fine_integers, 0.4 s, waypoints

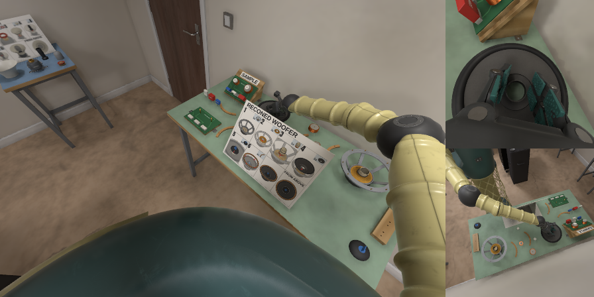R 986 237 65, 51 44 -74, 66 -75 0, 44. Base. Camera 114 40 805, 51 32 -80, 53 -85 0
98563,23699,6457,-25434,-9575,-9817,4435,0,0,0

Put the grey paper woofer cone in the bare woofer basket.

96573,17056,11608,-26769,-7296,-10206,3464,-1,0,-2
